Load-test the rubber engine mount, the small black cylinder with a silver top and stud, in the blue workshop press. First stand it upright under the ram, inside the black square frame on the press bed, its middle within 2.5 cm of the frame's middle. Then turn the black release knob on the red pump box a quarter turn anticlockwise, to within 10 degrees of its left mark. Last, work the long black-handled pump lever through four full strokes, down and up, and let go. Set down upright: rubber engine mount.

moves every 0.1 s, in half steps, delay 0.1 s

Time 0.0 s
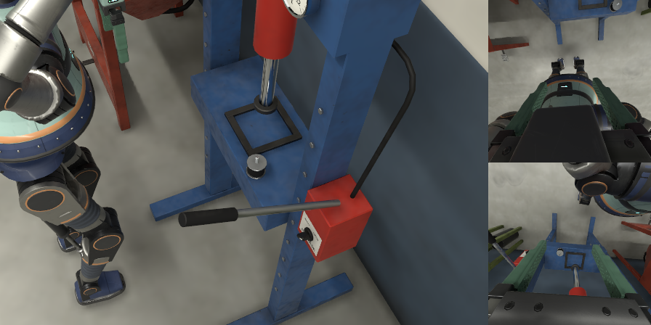C556 R447702453499600500457499590080e408676403 L439701517500600500544500410080e386666557

hold
R500506500 L500506500
R500520500e500518500 L500520500e500518500
R500532500e499534503 L500532500e501536497
R500536500e499540503 L500536500e501542497
R500528500e501530502 L500528500e502530499
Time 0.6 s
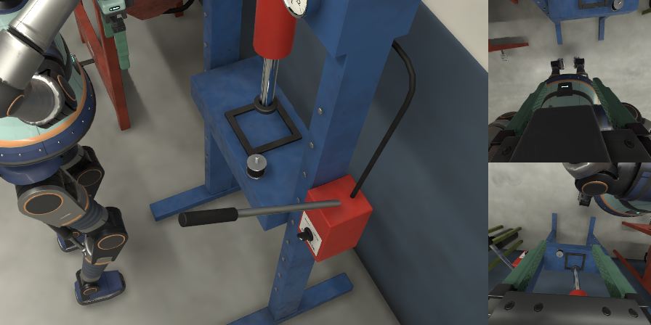C556 R447707453499600500457499591080e408679402 L439706517500600500544500410080e386670557

hold
hold
hold
hold
hold
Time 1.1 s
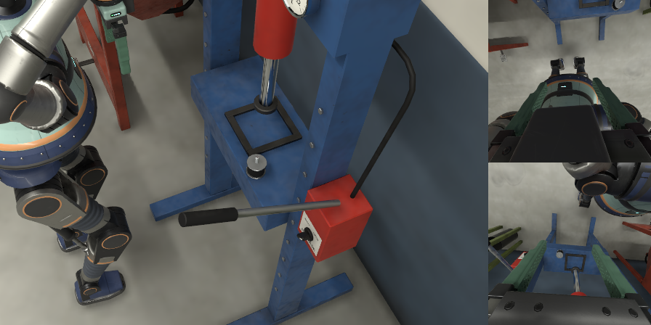C556 R447709453499600500457499590080e408683403 L439708516500600500544500410080e386674557

R518530511506510506500e528512489
R536560523511522512500e560526477
R553582532514530517500e571530475
R559592538518534520500e561526481
R558596541520538519500e549524488
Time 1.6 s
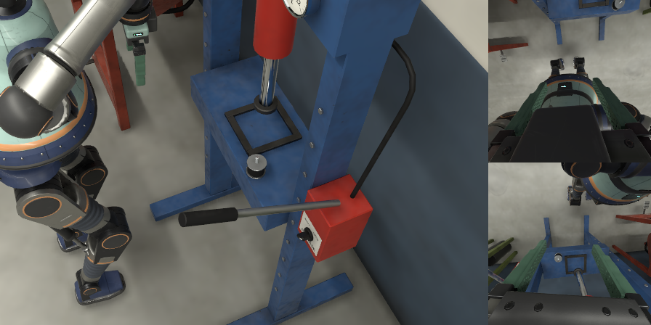C556 R456723458490599509474488596080e418687399 L439708516500600500544500410080e386674557

R558596541520540519500e546524492
R559600542521542520500e549526493
R559600542521542520500e550528494
R554602543523540519500e549534493
R553602541523542519500e548540491
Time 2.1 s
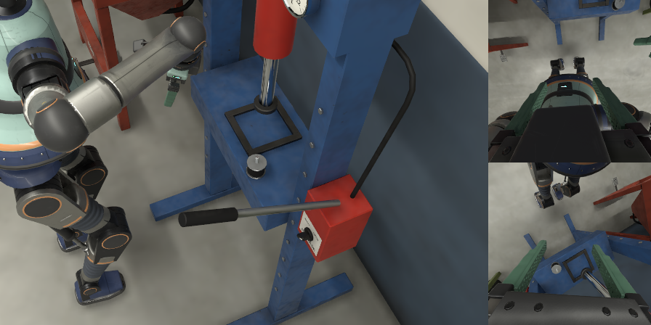C556 R471750469479592533515470594080e432694397 L439708516501600500544500410080e386674557

R551604537525544520500e547546489
R550606536525544520500
R548606532527546519500
R549608525527550519500
R548606516527554519500
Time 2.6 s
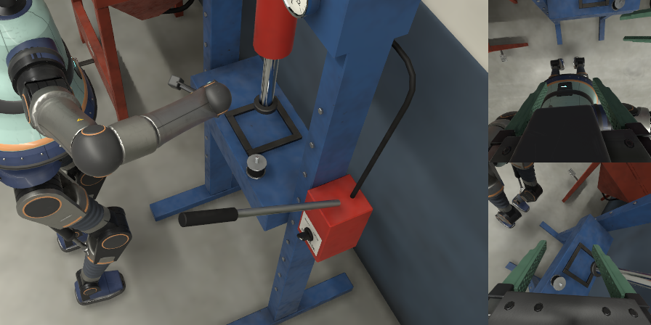C556 R484779478482577561558458570080e445707394 L439708517501600500544500410080e386674557

R549600509527556519500e515582473
R549594497526558517500
R550586487525558516500
R549578477525558516500e479590471
R547572469522558515500e470584476
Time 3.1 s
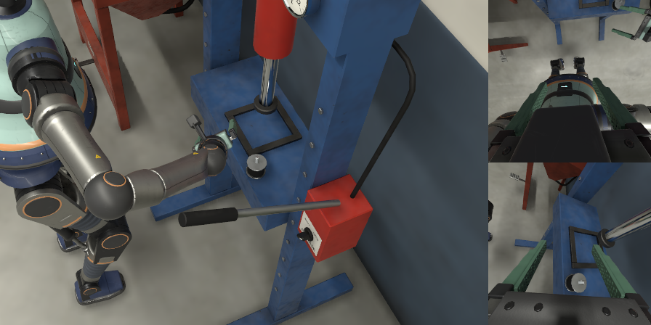C556 R496804478508558581589460520080e448731386 L439708517501600500544500410080e386674557

R541562467522554515500e471566482
R537550467523548512500e478548490
R536548466521550513500e473552490
R535548461525554516500e454578487
R530540464528552516500
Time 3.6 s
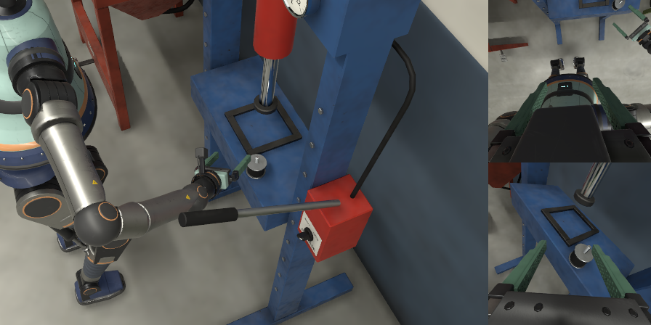C556 R506820468541545579591474468080e441749382 L439708517500600500544500410080e386674557

R526534469531550517500
R520522482528544516500
R513512490523536512500
R508504498516522507500
R503502501
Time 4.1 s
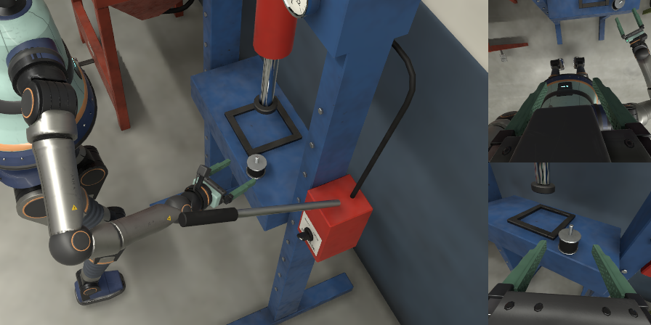C556 R511827463565535568572499431080e424773382 L439708517500600500544500410080e386674557

hold
hold
R504502502500500500500
R523512524
R540524546499500503500
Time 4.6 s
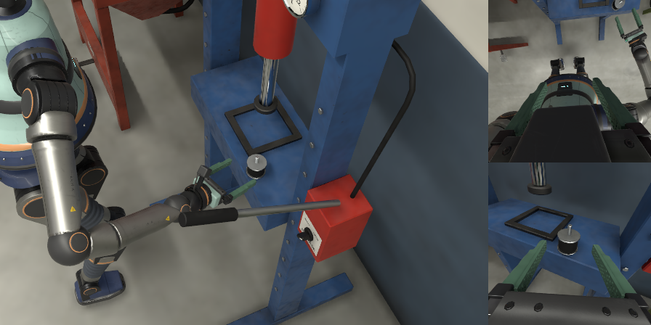C556 R512828464566534567571500430080e422776383 L439708516501600500544500410080e386674557

R551528556498500504500
R550530554
R542526545499498503500
R532520535499498503500
R517510518
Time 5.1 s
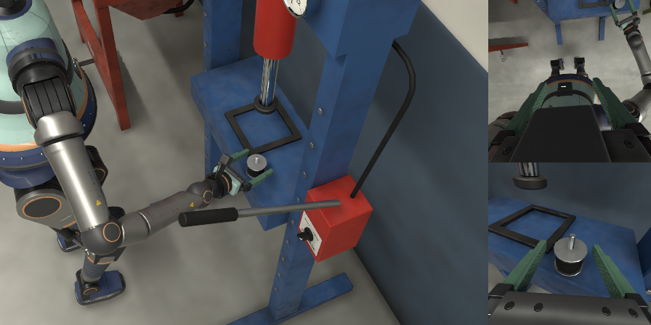C556 R525835476565536567571501430080e436784393 L439708516501600500544500410080e386674557

hold
R500500500
R500500500500500500460
R500500500500500500460
R500500500500500500460
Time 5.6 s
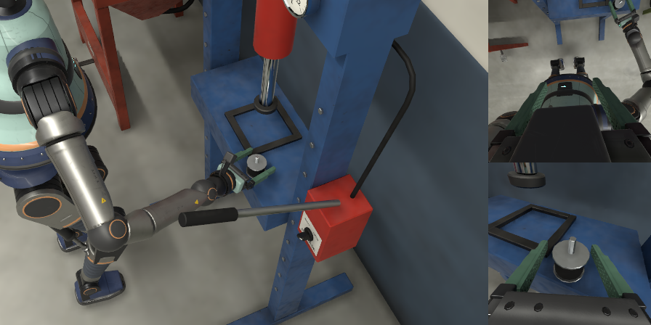C556 R526836478565536567571501430071e439785395 L439708517501600500544500410080e386674557

R500500500500500500460
R500500500500500500460
R498500501500500500490
R498500501500500500490
R500500500500500500490
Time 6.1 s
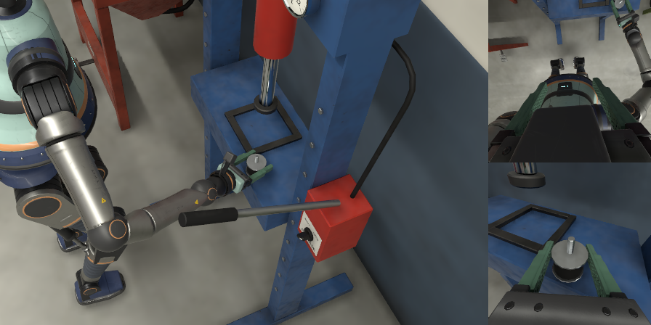C556 R526836478565536567571501430055e439785395 L439708517500600500544500410080e386674557

R500500500
hold
hold
hold
hold
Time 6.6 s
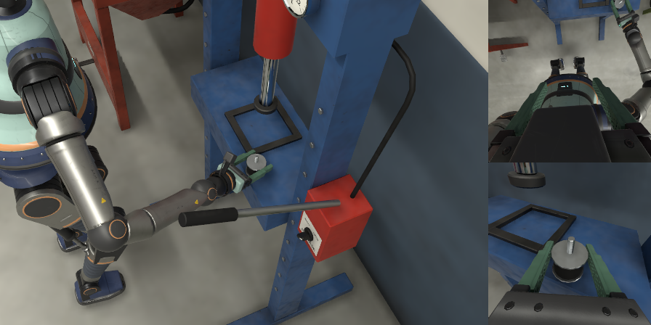C556 R526836478565536567571501430055e439785395 L439708517500600500544500410080e386674557

R500488504
R502476511500502500500
R505472520
R507478533500504500500
R512488558500508500500
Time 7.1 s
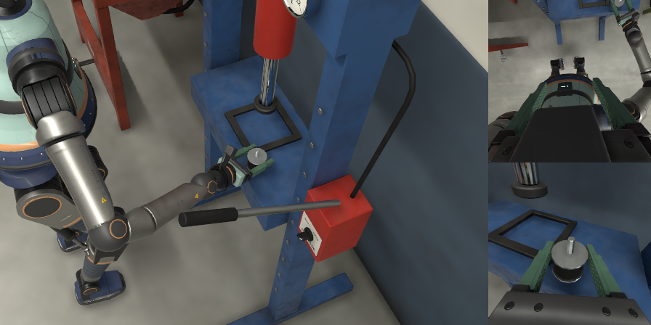C556 R527832481566537566571501429055e439784395 L439708516501600500544500410080e386674557

R516494583500512500500e496572574
R516498597500514500500e493582596
R515500595500514500500e496570601
R512500576500510500500e499548586
R509500560500508500500e503528565
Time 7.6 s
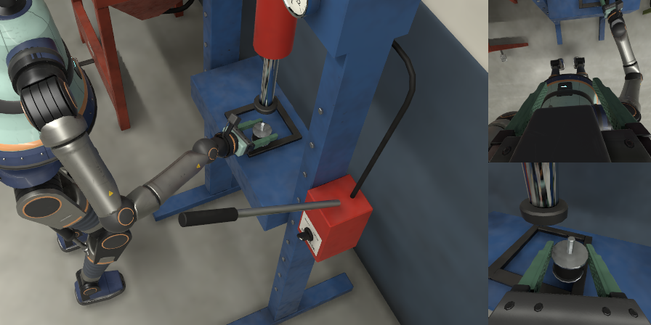C556 R531831504572537558563501422055e439800415 L439708516501600500544500410080e386674557

R506502543500506500500e508514546
R507506535500504500500e504512539
R505512532500504500500e500514539
R504514528500504500500
R501518518
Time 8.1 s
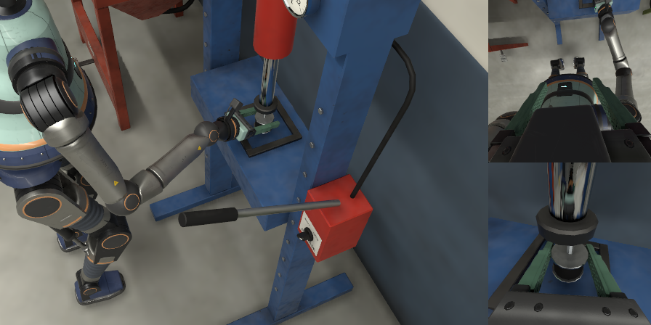C556 R533833515575537555558501419055e440806429 L439708517501600500544500410080e386674557

R502516511
R500510504
hold
hold
hold
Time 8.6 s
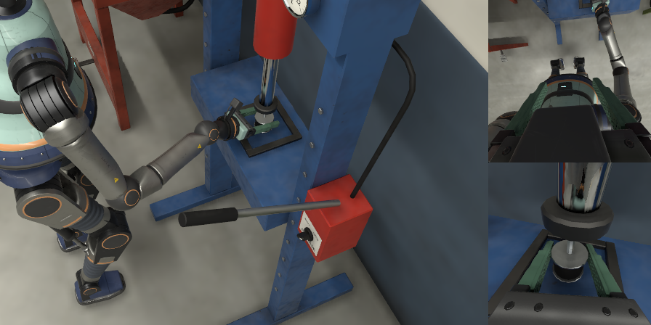C556 R533836517576537554558500419055e439807433 L439708517500600500544500410080e386674557

R500500500500502500510
hold
hold
hold
R488494491500500500515
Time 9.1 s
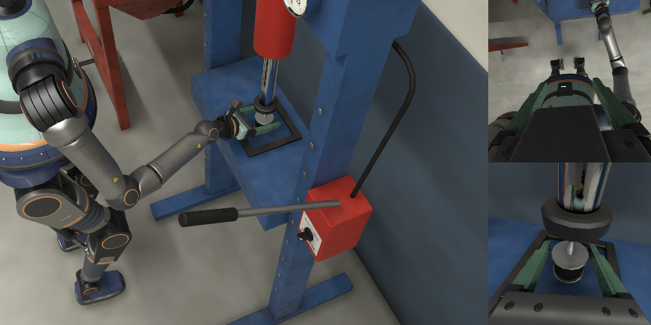C556 R533836517576537553557500418065e439808434 L439708516501600500544500410080e386674557

R468484477
R449474460497504502500
R439468445490514503500e443510461
R440468424487528501500e419520480
R451472399488544495500
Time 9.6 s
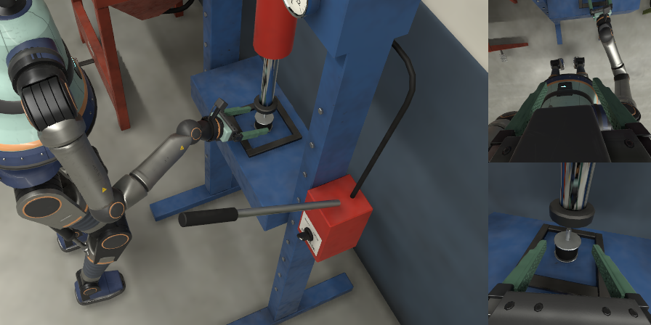C556 R521830507579540547552497415080e431809425 L439708516500600500544500410080e386674557

R470474376493552488500
R489476364503550482500
R506482365515540478500
R520490371521528476500e428496495
R529500375527514480500e447492489
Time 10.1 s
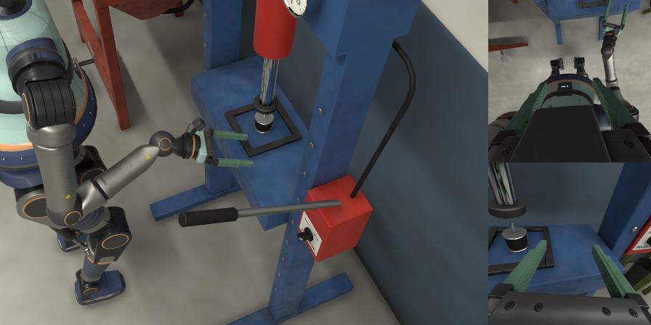C556 R517823474595527513514497401080e406812424 L439708517500600500544500410080e386674557

R536510382532504484500
R540516385537496488500
R541520391539490491500
R540520389543488494500
R537518391545484495500
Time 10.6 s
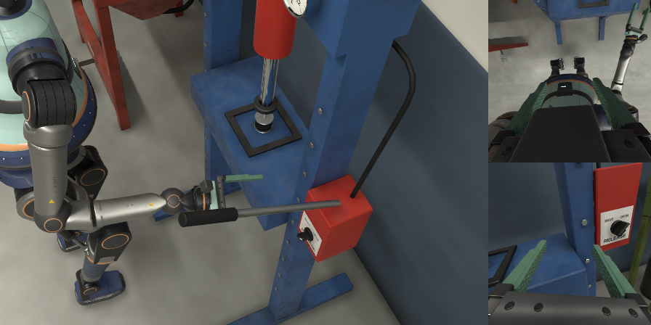C556 R528826443598510519516528405080e400810419 L439708517501600500544500410080e386674557

R534516395547480498500
R532512399548478503500
R527510406542480508500
R520508426532482516500
R512506449521486516500
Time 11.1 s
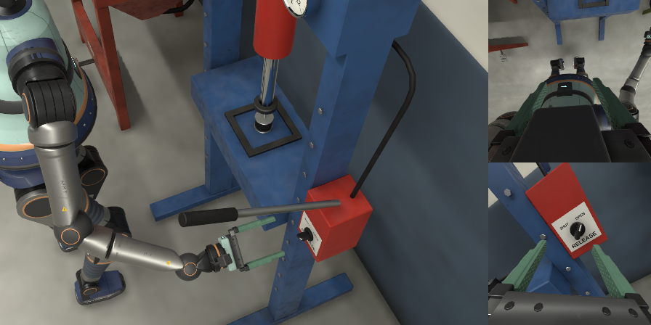C556 R537829415592500538529564429080e415804407 L439708516501600500544500410080e386674557

R506502478
R501502495502500503500
hold
hold
R523500512500500500460
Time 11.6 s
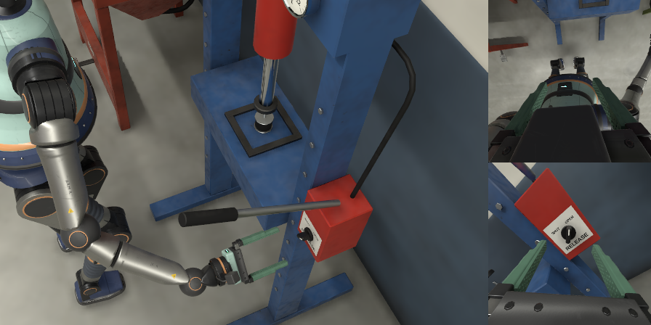C556 R538830410591503542528570435080e421799402 L439708516501600500544500410080e386674557

R546500524502498499460
R557496527502498499460
R553498525500498500463
R545498522500500500500
R533498518
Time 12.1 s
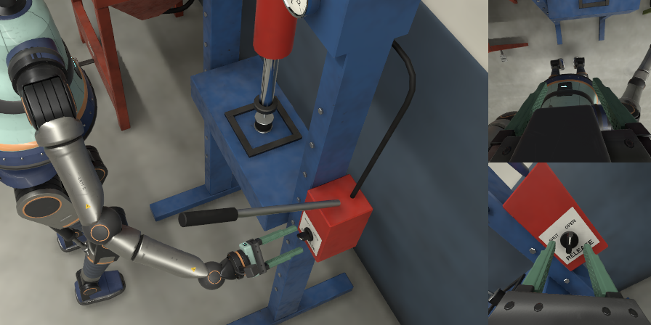C556 R550829416590502543529571436044e432799406 L439708516501600500544500410080e386674557

R518500511500500500500
hold
hold
R500500500500500500470
hold
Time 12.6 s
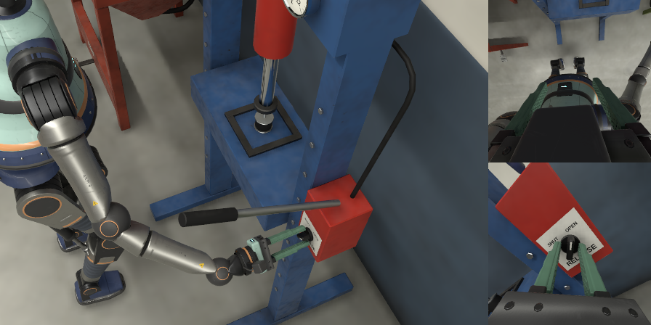C556 R553829418590501543529571436030e437798409 L439708517501600500544500410080e386674557

hold
hold
hold
hold
R500500500499500498500
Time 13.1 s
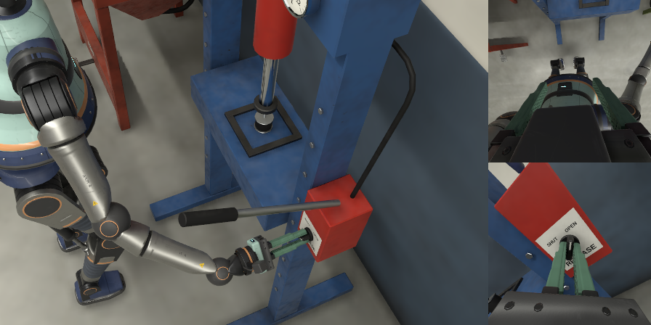C556 R553829418590502543529570435011e437798409 L439708516500600500544500410080e386674557

R500500500483500491500
R500500500464498481500
R498500501442498471500
R498500501425498462500
R498500501415498457500
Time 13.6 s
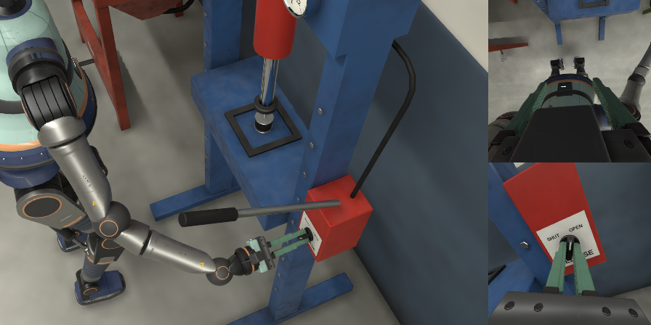C556 R553829418590502543538541417011e437799410 L439708517500600500544500410080e386674557

R498500501410498455500
R498500501410498455500
R499500503413498458500
R499500503425496462500
R499500503442496471500
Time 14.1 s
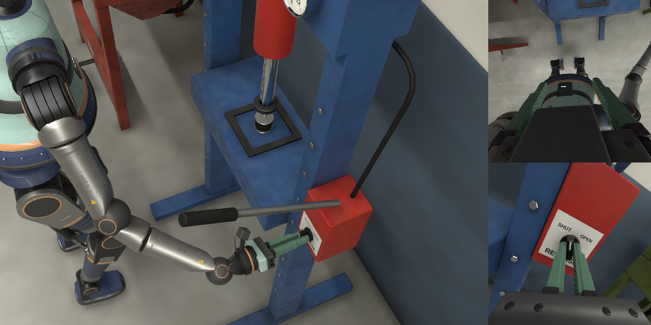C556 R553829417591502542538454420011e436801413 L439708516501600500544500410080e386674557

R498500504459496480500
R498502504474496487500
hold
R498502504497498499500
hold
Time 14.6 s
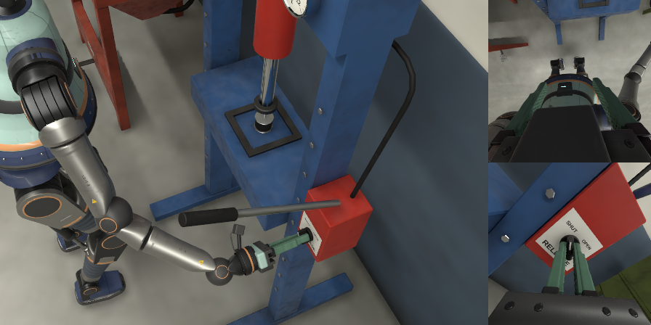C556 R553829417591501542530429437011e437801415 L439708516501600500544500410080e386674557

hold
R498502504500498500511
hold
R500500500
hold
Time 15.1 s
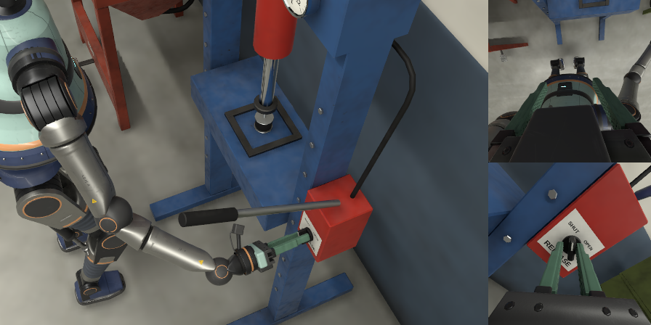C556 R553829418590501543531429437022e437802415 L439708517501600500544500410080e386674557

R496498498500500500540
R476498486500500500540
R450498473503500501540
R429484465521502500540
R419462459540504498500
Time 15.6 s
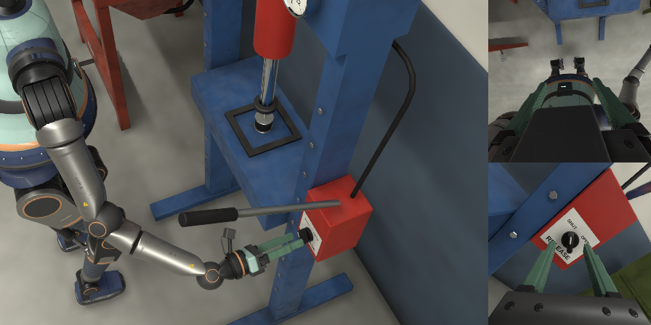C556 R546829414590501543531430435053e431803412 L439708516500600500544500410080e386674557

R416438458549504493500
R419416459551504489500
R424406463549502488500e417502492
R426400464546502487500e423496494
R429398465544502488500
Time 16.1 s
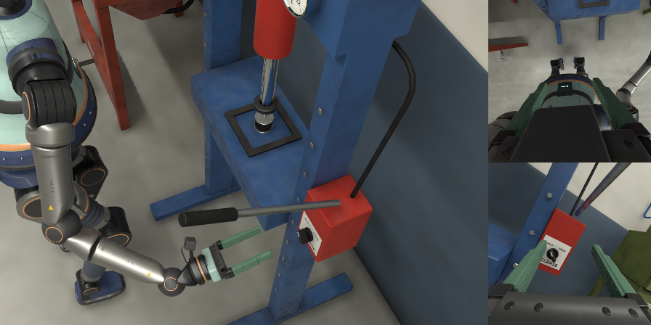C556 R524809404591477535525463411080e407805409 L439708516500600500544500410080e386674557

R429398465544500488500
R432398465544500488500
R431396464544502488500
R431398464542502489500
R432400465541500488500
